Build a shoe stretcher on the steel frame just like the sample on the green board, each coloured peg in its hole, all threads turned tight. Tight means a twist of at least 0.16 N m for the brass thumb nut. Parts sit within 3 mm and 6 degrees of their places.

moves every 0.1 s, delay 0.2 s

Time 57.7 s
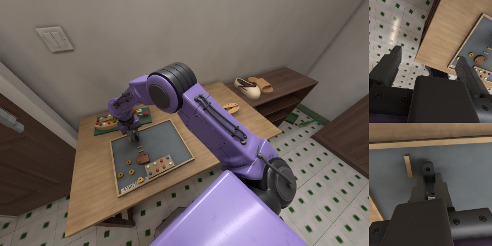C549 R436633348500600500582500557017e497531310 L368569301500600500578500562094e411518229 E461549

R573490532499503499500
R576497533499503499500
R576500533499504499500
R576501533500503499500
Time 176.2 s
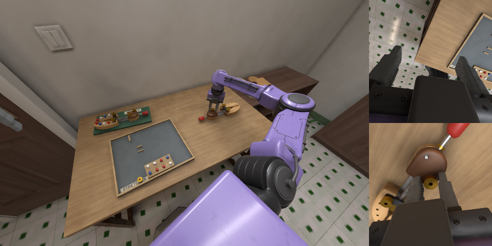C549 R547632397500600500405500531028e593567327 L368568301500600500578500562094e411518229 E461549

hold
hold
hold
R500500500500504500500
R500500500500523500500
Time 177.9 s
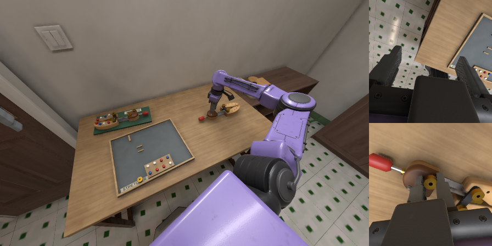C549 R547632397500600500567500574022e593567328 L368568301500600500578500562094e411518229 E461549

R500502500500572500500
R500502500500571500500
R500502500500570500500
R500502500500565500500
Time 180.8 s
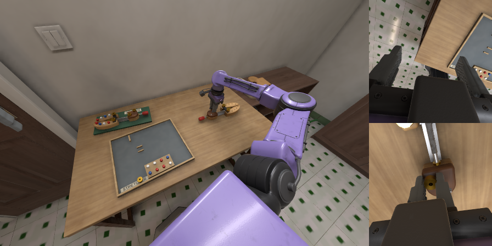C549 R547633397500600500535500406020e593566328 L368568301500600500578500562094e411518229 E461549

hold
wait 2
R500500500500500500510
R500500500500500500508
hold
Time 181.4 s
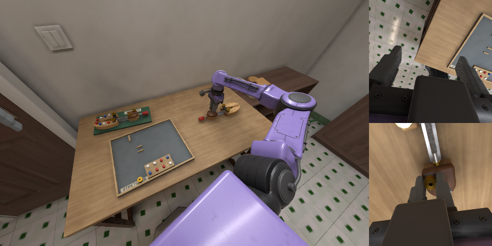C549 R547633397500600500535500406022e593566327 L368568301500600500578500562094e411518229 E461549

hold
R500500500
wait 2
R500491500500501500500
R499482498
R490478488500498500500
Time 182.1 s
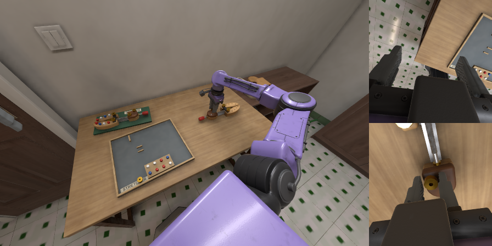C549 R547633397500600500535500406028e593566327 L368568301500600500578500562094e411518229 E461549

R479481476500494500500
R464487460500486500500
R453493449499480500500
R446497442499475500500
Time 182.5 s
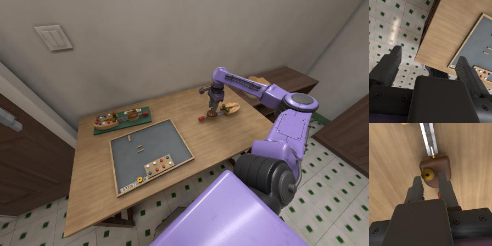C549 R543626393500600501538500407028e595567326 L368568301500600500578500562094e411518229 E461549

R444499439499472500500
R444500438500470500500
R444500437500468500500
R444500437499468500500
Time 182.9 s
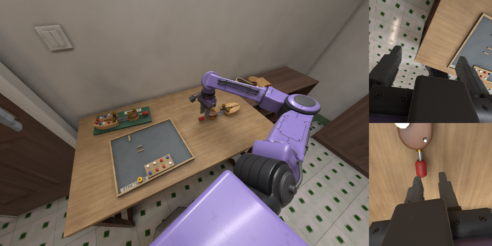C549 R526625375500600501561500421028e594566326 L368568301500600500578500562094e411518229 E461549

R443500437499467500500e472473518
R443500437499466501500
R443501436499466501500
R444500437499465501500
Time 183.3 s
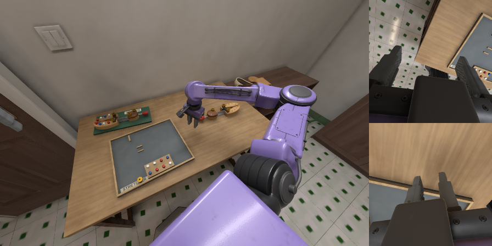C549 R508625355501600501585500448028e586558332 L368568301500600500578500562094e411518229 E461549

R444500437499466500500e441471519
R443500437499466500500e434474516
R443501436499467501500e429479512
R442501436499467501500e426483508
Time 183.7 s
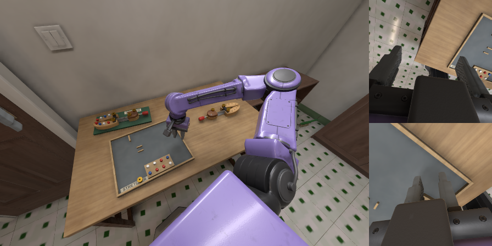C549 R490625335501600501599499484028e568547338 L368568301500600500578500562094e411518229 E461549

R443501436498468501500e425488503
R443500436498470501500e422492497
R444502437499472501500e423497491
R448505442499475501500e429502488
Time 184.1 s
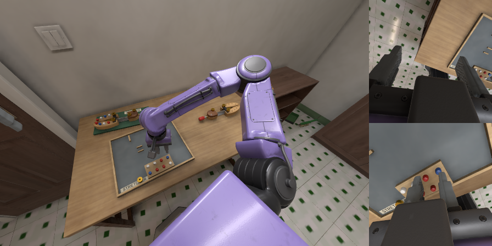C549 R472625315501600501598499520028e543542340 L368568301500600500578500562094e411518229 E461549

R456510450499479501500e438507486
R468514464499487501500e454510489
R480517477
R490515488
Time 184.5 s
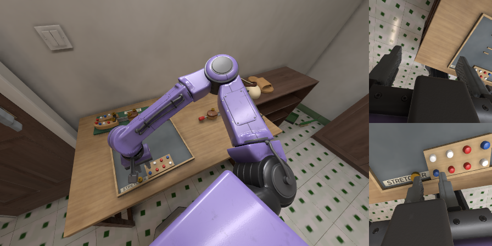C549 R456627297501600501589499546028e522543336 L368568301500600500578500562094e411518229 E461549

R495510495
R498505498
hold
R500501500
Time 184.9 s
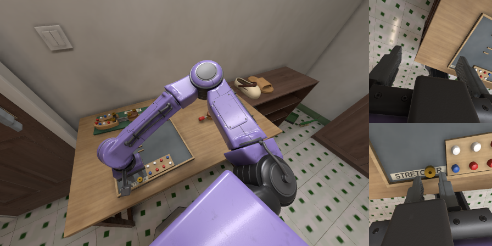C549 R452631293500600500587500548028e517545335 L368568301500600500578500562094e411518229 E461549

hold
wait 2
R499509501500498500505
R499518503500497500500
R499525503
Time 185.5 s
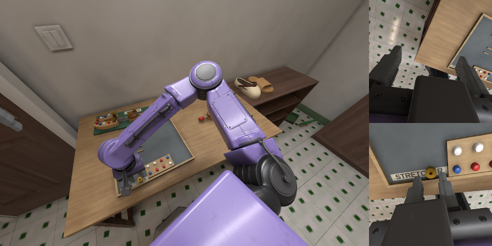C549 R452632293500600500587500548028e517546335 L368568301500600500578500562094e411518229 E461549

R499524503500498500500e495516503
R499518501
R500511501
R500505500
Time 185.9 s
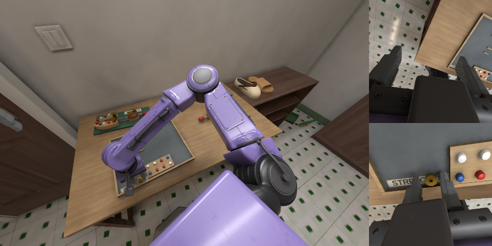C549 R451639294500600500586500551033e515550336 L368568301500600500578500562094e411518229 E461549

hold
hold
hold
R500500500500500500466
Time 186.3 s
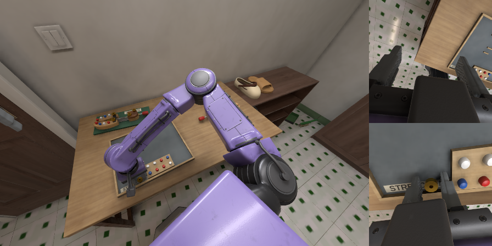C549 R451641294500600500586500551033e515551336 L368568301500600500578500562094e411518229 E461549

hold
hold
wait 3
R500492500
R501483500500499500500
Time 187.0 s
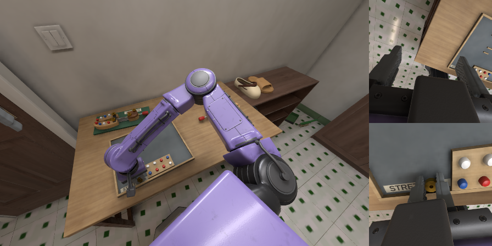C549 R451641294500600500586500551020e515551336 L368568301500600500578500562094e411518229 E461549

R504469503500495500500
R509461508500488500500e523485505
R523460523500475500500e543492514
R538466537500463500500e561503520
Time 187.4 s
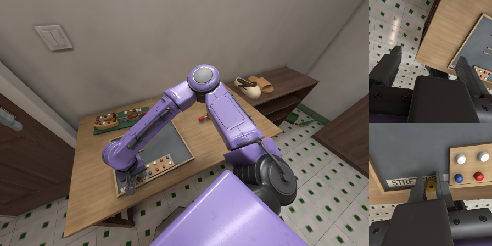C549 R452633295500600500583500555020e518547336 L368568301500600500578500562094e411518229 E461549

R550479548500454499500e573513521
R555490552500450499500e578522517
R555497551501449499500e576527510
R552500550501448499500e575528504
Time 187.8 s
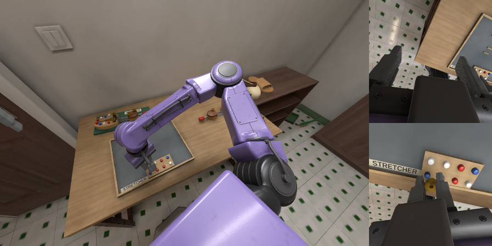C549 R465625308499600500551501586020e540549342 L368568301500600500578500562094e411518229 E461549

R551501548501448499500e569526496
R550501548501448499500e565524490
R550501547501448499500e562523485
R549500546501449499500e559521481
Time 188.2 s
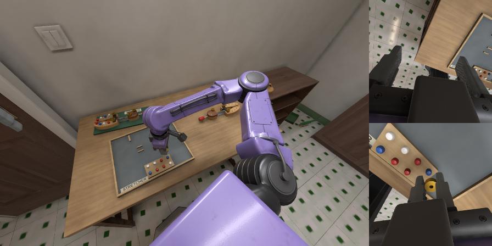C549 R482624323499600500495500600020e564558342 L368568301500600500578500562094e411518229 E461549

R549501546501448499500e554520478
R549501545501448499500
R549501546501448499500
R549501546501449499500
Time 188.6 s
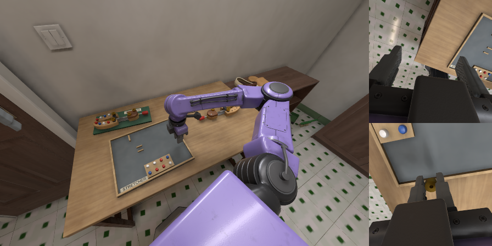C549 R498624338499600500441499581020e582564335 L368567301500600500578500562094e411518229 E461549

R550500547500449499500
R551500548500448499500
R552500549500448499500
R553501550501448499500
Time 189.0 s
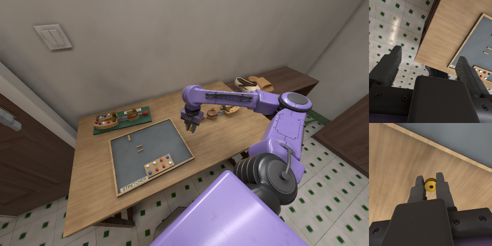C549 R514624353499600499406500535020e594569327 L368567301500600500578500562094e411518229 E461549

R555501552501449500500
R557501553501450500500e513503487
R554503551501455500500e508501492
R548505545501463499500
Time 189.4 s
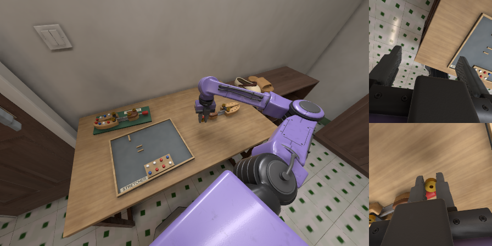C549 R531624370499600499403499478020e600571321 L368567301500600500578500562094e411518229 E461549

R536509534501476499500
R525511523501487499500
R514510513
R506507506
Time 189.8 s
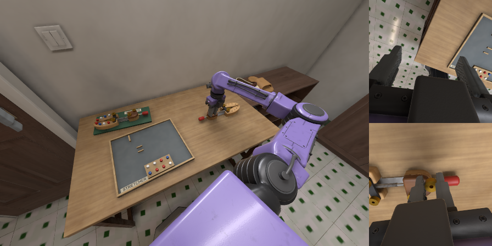C549 R544627382500600500415500447020e601572320 L368568301500600500578500562094e411518229 E461549

R502504502500500500500
hold
hold
hold
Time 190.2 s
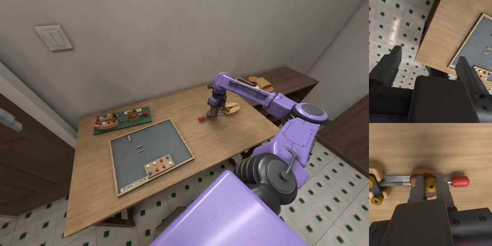C549 R546629384500600500416500446020e601572320 L368568301500600500578500562094e411518229 E461549

hold
R499500500
R498500502
R497501503
R497502504
R497502505
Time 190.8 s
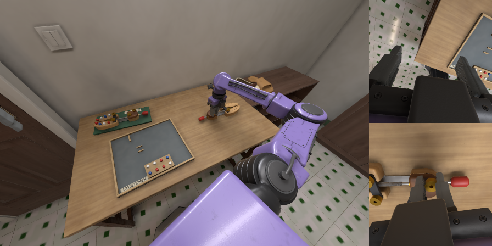C549 R546629384500600500416500446020e600572320 L368568301500600500578500562094e411518229 E461549

R497502505
R497502504
R498504502
R499505501
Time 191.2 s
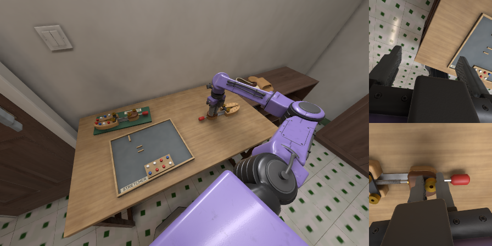C549 R545630386500600500416500446020e599571322 L368568301500600500578500562094e411518229 E461549

R500506500
R500505500
hold
hold
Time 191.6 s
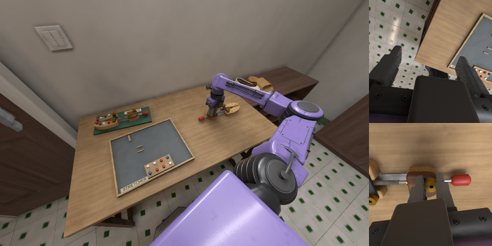C549 R544632386500600500416500446020e599571322 L368568301500600500578500562094e411518229 E461549

hold
R499501500500523500500
R498501499500546500500
R497501500500565500500
R497501500500571500500
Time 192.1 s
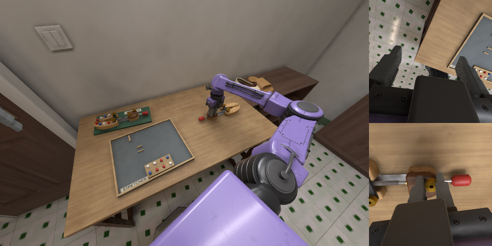C549 R544632386500600500411500455020e599571322 L368568301500600500578500562094e411518229 E461549

R497501501500572500500
R497501501500573500500
R497501502500573500500
R498501502500573500500
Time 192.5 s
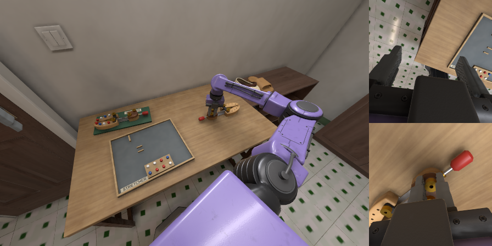C549 R543632386500600500405500531020e598571323 L368568301500600500578500562094e411518229 E461549

R498501503500573500500
R499501503500573500500
R500501503500573500500
R500501503500573500500
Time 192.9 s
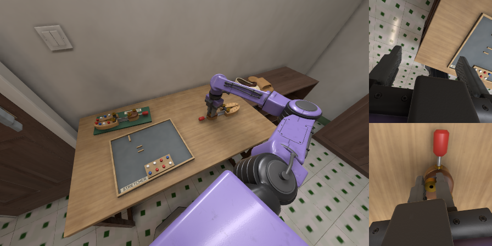C549 R543632387500600500459500591020e598571323 L368568301500600500578500562094e411518229 E461549

R501501503500573500500
R501501503500573500500
R502501502500573500500
R502501502500573500500
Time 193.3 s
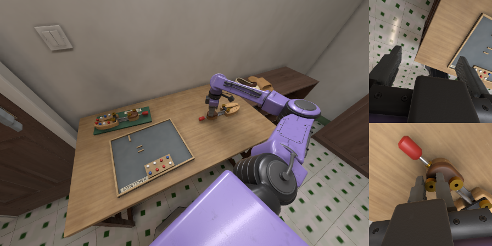C549 R543632387500600500539500592020e597571324 L368568301500600500578500562094e411518229 E461549

R503501501500572500500
R503500501500572500500
R503500500500572500500
R503500499500573500500
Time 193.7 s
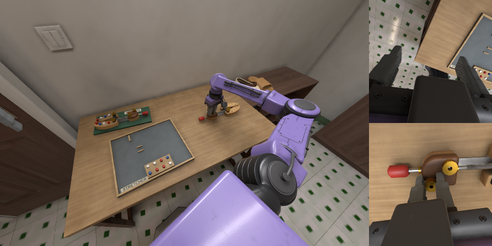C549 R543632388500600500594500534020e597571324 L368568301500600500578500562094e411518229 E461549

R503500499500573500500
R502500498500573500500
R502500498500573500500
R502500497500569500500
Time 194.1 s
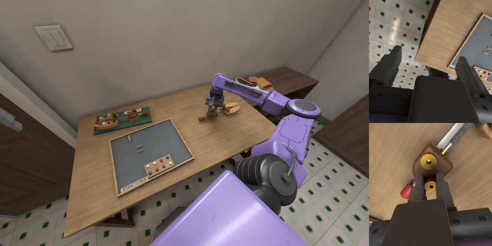C549 R544632388500600500589500455020e598571323 L368568301500600500578500562094e411518229 E461549

R501500498500550500500
R500500499500528500500
hold
hold
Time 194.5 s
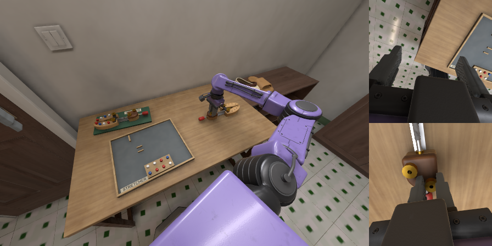C549 R545632387500600500538500408020e598571323 L368568301500600500578500562094e411518229 E461549

hold
hold
R500500500500500500510
R500500500500500500508
hold
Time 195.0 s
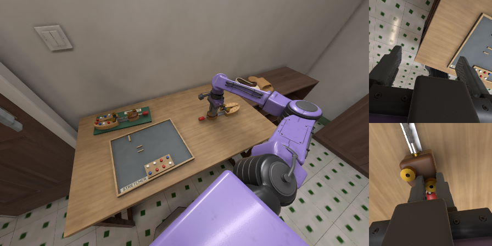C549 R545632387500600500534500406020e598571323 L368568301500600500578500562094e411518229 E461549

hold
R499500499500487500500
R497499498500464500500
R495499498500441500500
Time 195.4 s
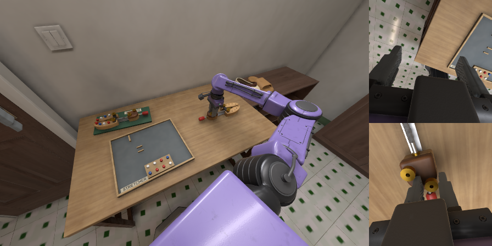C549 R545632387500600500536500407028e598571323 L368568301500600500578500562094e411518229 E461549

R496499499500428500500
R498500499500424500500
R500500500500423500500
R500500500500423500500
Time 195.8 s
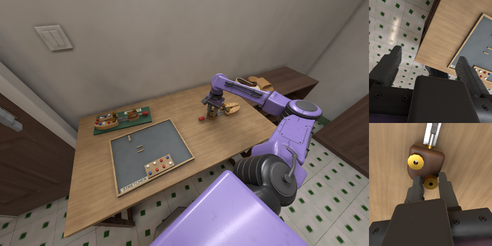C549 R544632387500600500588500453028e598571323 L368568301500600500578500562094e411518229 E461549

R500500500500423500500
R500500500500423500500
R500500500500423500500
R500500500500423500500
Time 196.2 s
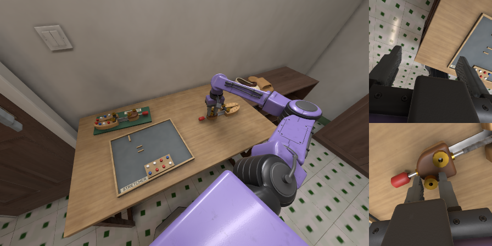C549 R544632387500600500593500537028e598571323 L368568301500600500578500562094e411518229 E461549

R500500500500423500500
R500500499500422499500
R500500500500422499500
R500499500500422500500
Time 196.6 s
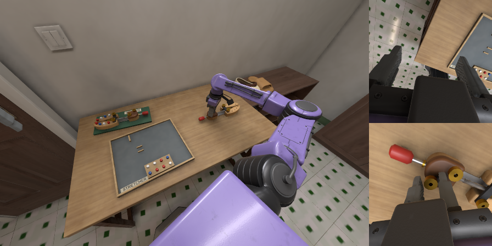C549 R544632387500600500532500595028e598571323 L368568301500600500578500562094e411518229 E461549

R500499500500423500500
R500500500500423500500
R500500499500423500500
R500500500500423500500
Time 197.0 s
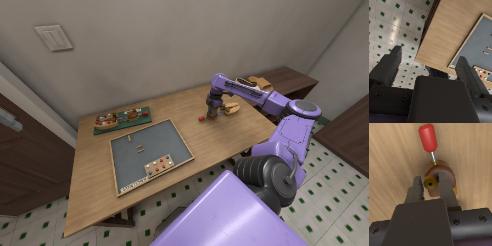C549 R544632387500600500447500585028e598571323 L368568301500600500578500562094e411518229 E461549

R500500500500423500500
R500500500500423500500
R500500500500423500500
R500499500500423500500
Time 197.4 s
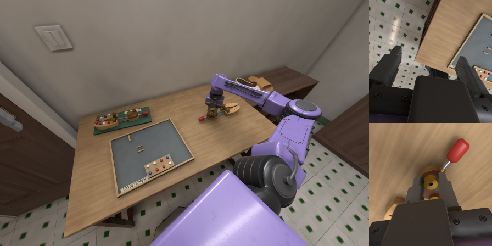C549 R544632387500600500401500514028e598571323 L368568301500600500578500562094e411518229 E461549

R500500500500423500500
R500500500500436500500
R500500499500459500500
hold
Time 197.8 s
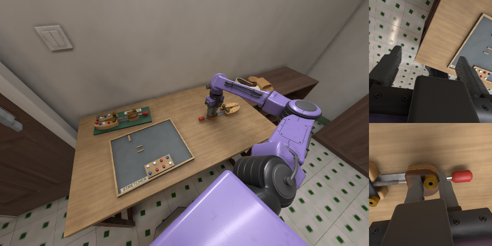C549 R544632387500600500424500435028e598571323 L368568301500600500578500562094e411518229 E461549

hold
R500500500500499501500
hold
hold
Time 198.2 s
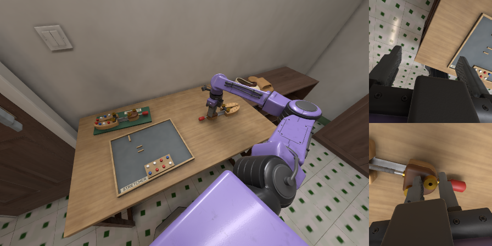C549 R544632387500600500436500424028e598571323 L368568301500600500578500562094e411518229 E461549

hold
R500500500500500500472
hold
hold
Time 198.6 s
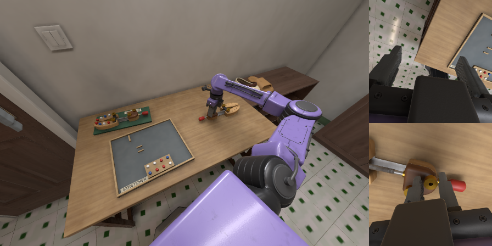C549 R544632387500600500436500424022e598571323 L368568301500600500578500562094e411518229 E461549

hold
R500500500500504500500
R500500500500524500500
R500500500500548500500
R500500500500567500500
R500500500500575500500
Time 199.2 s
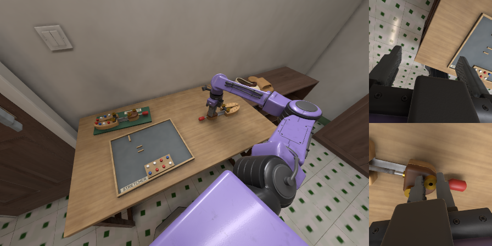C549 R544632387500600500427500432022e598571323 L368568301500600500578500562094e411518229 E461549

R500500500500577500500
R500500500500577500500
R500500500500577500500
R500500500500577500500
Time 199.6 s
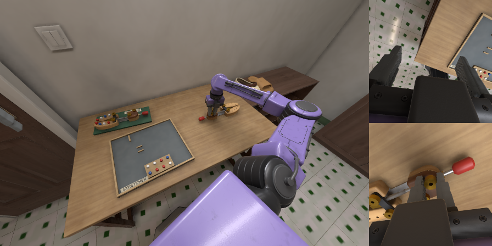C549 R544632387500600500400500508022e598571323 L368568301500600500578500562094e411518229 E461549

R500500500500578500500
R500500500500578500500
R500500500500578500500
R500500500500577500500
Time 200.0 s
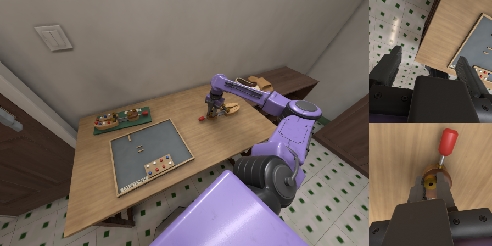C549 R544632387500600500442500582022e598571323 L368568301500600500578500562094e411518229 E461549

R500500500500577500500
R500500500500577500500
R500500500500578500500
R500500500500578500500
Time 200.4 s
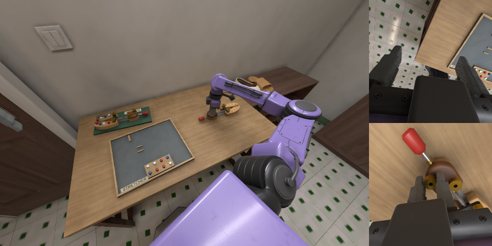C549 R544632387500600500525500597022e598571323 L368568301500600500578500562094e411518229 E461549

R500500500500578500500
R500500500500577500500
R500500500500577500500
R500500500501577500500
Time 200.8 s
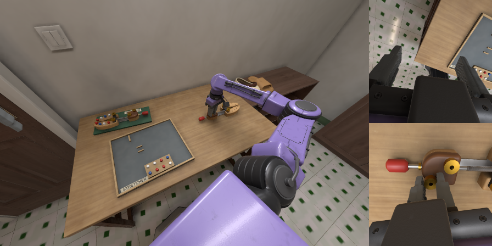C549 R544632387500600500591500542022e598571323 L368568301500600500578500562094e411518229 E461549

R500500500501578500500
R500500500500578500500
R500500500500578500500
R500500500500573500500
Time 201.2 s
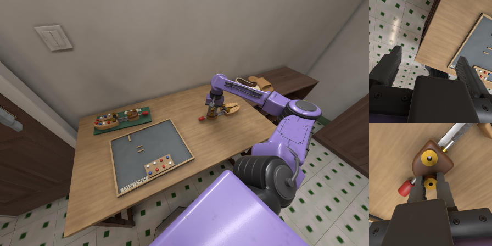C549 R544632387500600500591500458022e598571323 L368568301500600500578500562094e411518229 E461549

R500500500500553500500
R500500500500529500500
hold
hold
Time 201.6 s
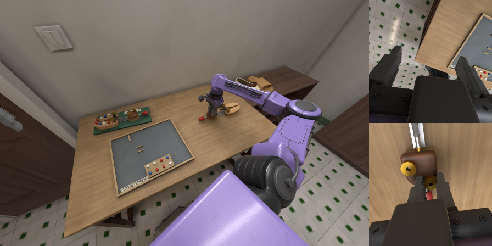C549 R544632387500600500537500407022e598571323 L368568301500600500578500562094e411518229 E461549

hold
hold
R500500500500500500510
R500500500500500500507
hold
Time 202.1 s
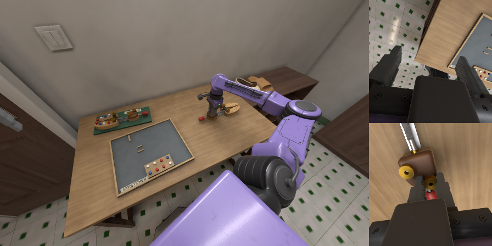C549 R544632387500600500533500406022e598571323 L368568301500600500578500562094e411518229 E461549

hold
R500499500500487500500
R500499500500464500500
R500499500500442500500
